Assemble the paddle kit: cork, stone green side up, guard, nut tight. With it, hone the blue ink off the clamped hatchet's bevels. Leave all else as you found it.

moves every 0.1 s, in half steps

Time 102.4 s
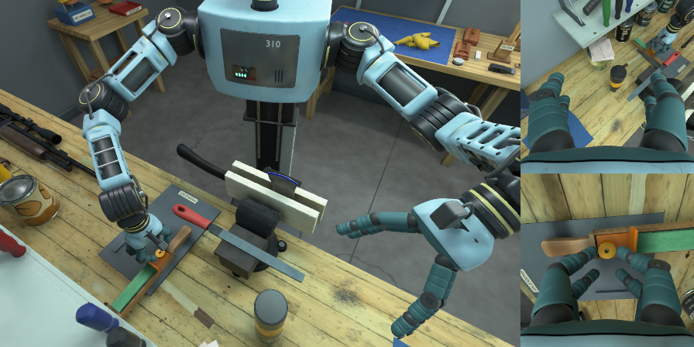C550 R429673330500600500445500416021t519481631i519518631m481519630r481482630e398609400 L539591284429567477469499595112t519566631i519434631m481434631r481566631e593593362

R497506501500484500500t500507498i500489497m500489497r500510497e507508499
R500502504500508500500t500514495i500478491m500480492r500520492
R505504509500550500500t500519492i500472486m500475487r500525487
R510504513500590500500t500515494i500477489m500485492r500515492
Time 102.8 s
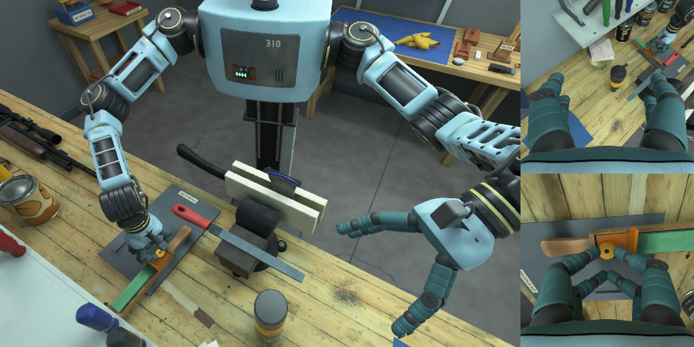C550 R429673330500600500437500422013t519485629i519515630m481505626r481495626e399610400 L539591285429567477469499595112t519566631i519434631m481434631r481566631e593592362

R516504515500618500500t500512496i500482493m500494498r500506498
R517506516500632500500t500506499i500490497m500497500r500503500
R519506512502636501500t500503500i500493498m500500501r500500501
R520508508502638501500t500501500i500496499m500502501r500498501
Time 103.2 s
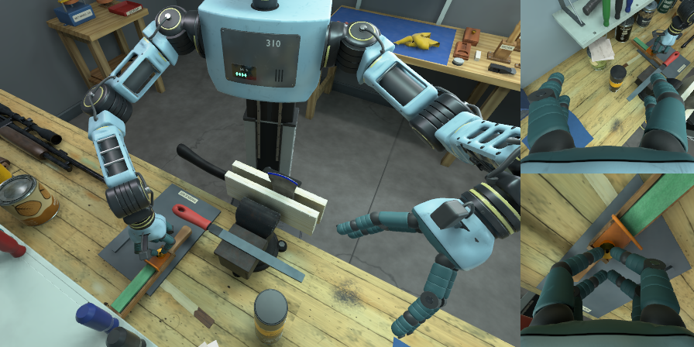C550 R432673332500600499401500484007t518488629i519512629m481507628r481493628e399612401 L539591285429567477469499595112t519566631i519434631m481434631r481566631e593592362

R521508502502636501500t500499501i500498500m500504502r500496502
R522508500502636501500t500498501i500500501m500505502r500495502
R519508495501638498500i500501501m500505502r500494502
R518508492501638498500t500497501i500502501m500505501e532528491
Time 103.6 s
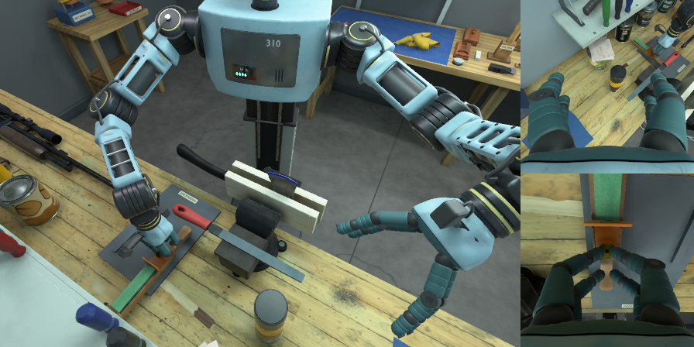C550 R436673331500600499418500558007t518488629i519511629m481512630r481488630e402615400 L539591285429567477469499595112t519566631i519434631m481434631r481566631e593592362

R515508489501638498500t500497502i500503501m500504501r500496501
R512508486503636499500t500496502
R509508484503636499500i500504502m500502501r500498501
R503508482500638500500
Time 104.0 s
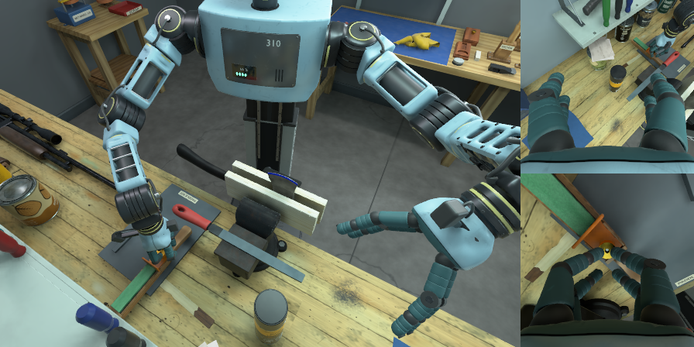C550 R438673328500600500482500598007t518488629i519512629m481515631r481485630e407618399 L539591285429567477469499595112t519566631i519434631m481434631r481566631e593592362

R499508480500638500500
R497508481500630500500
R496508488501594498500t500495502i500505502m500502500r500499500
R498506495501550498500t500492502i500508502m500504500r500496500
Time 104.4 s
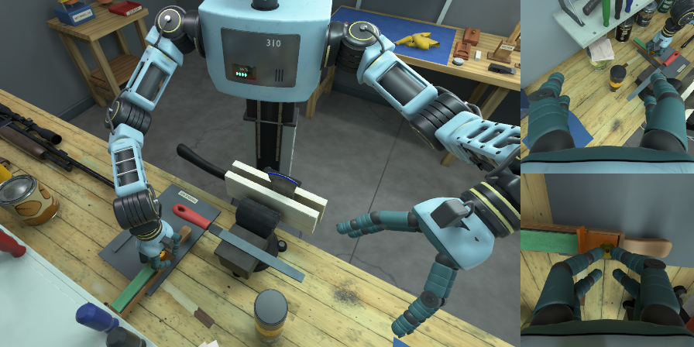C550 R437673325499600500546500589007t518488629i519512629m481516631r481484631e411620397 L539591285429567477469499595112t519566631i519434631m481434631r481566631e592592362

R499502502501506498500t500491502i500509502m500505500r500495500
R502496505501480498500t500491502i500510502m500504500
R501496507498476499500t501493501i500510502r500497500
Rt501497500
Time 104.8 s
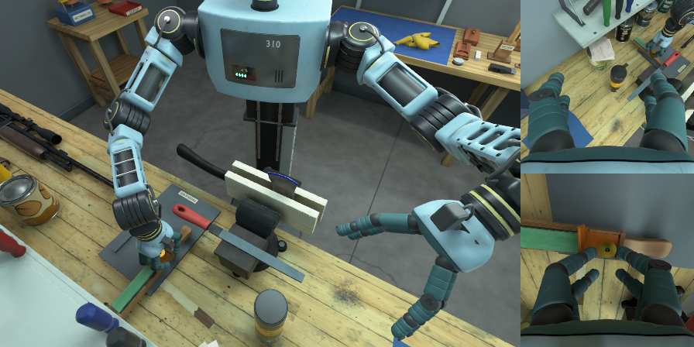C550 R438673325500600500539500592027t519478631i519521631m481520631r481479631e410620397 L539592284429567477469499595112t519566631i519434631m481434631r481566631e593592362

Rt500499500i500501500
Rt500501500
R499498502
Ri500499500
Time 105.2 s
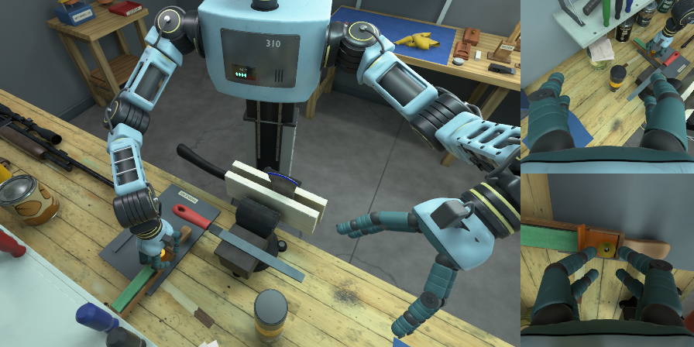C550 R438672325500600500538501593027t519479631i519522631m481521631r481479631e410620397 L539591284429567477469499595112t519566631i519434631m481434631r481566631e593592362

hold
R500498504500492500500
R500498511500452500500
R501498518500406500500e488496504
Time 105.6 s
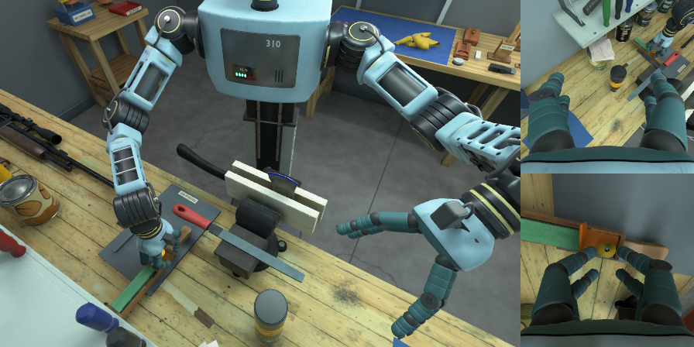C550 R438672326500600500525500597026t519479631i519521631m481521631r481479631e409619397 L539591284429567477469499595112t519566631i519434631m481434631r481566631e593592362

R500500522500372500500
R495500524500358500500
R490500524500354500500
R487500523500352500500
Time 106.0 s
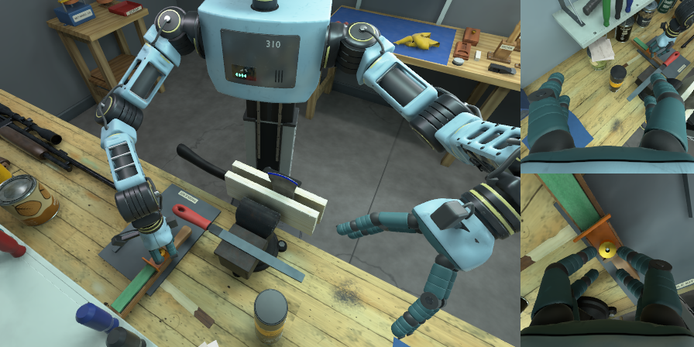C550 R437672329500600499447500585026t519479631i519521631m481521631r481479631e405617399 L539591284429567477469499595112t519566631i519434631m481434631r481566631e593593362

R482498519502352501500
R481498516501352498500
R478498513503352499500
R475498507501352498500
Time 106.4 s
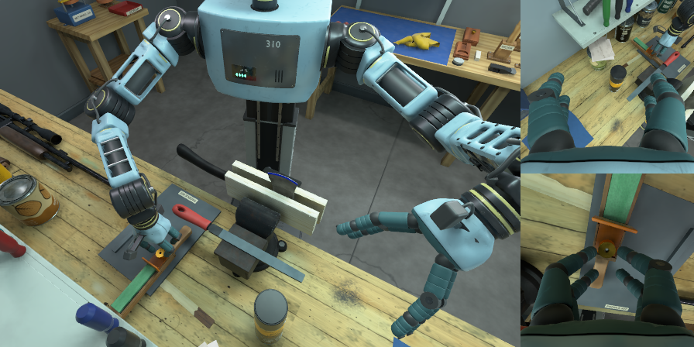C550 R434672332500600500401500516026t519479631i519521631m481521631r481479631e400614401 L539591284429567477469499595112t519566631i519434631m481434631r481566631e593593362

R476500501500352500500
R475500497500352500500
R480502492500350500500e500488494
R481504488500358500500t500501500
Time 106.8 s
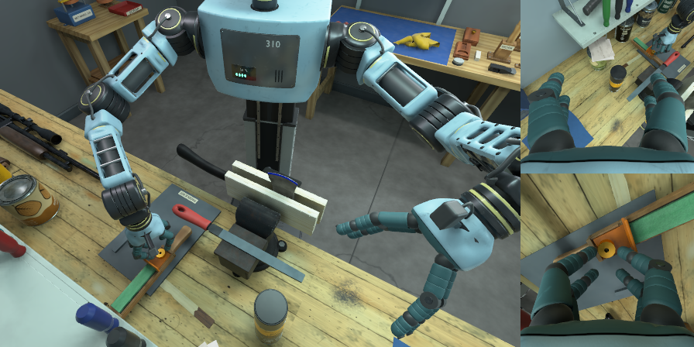C550 R430673331500600500423500436026t519479631i519521631m481521631r481479631e398610400 L539591284429567477469499595112t519566631i519434631m481434631r481566631e593593362

R488508491500398500500t500505498i500492498m500493498r500507498
R493508495t500504500i500496500m500496500r500504500
R497506501500484500500t500507498i500489497m500489497r500511497
R500502504500508500500t500514494i500479491m500480491r500520491
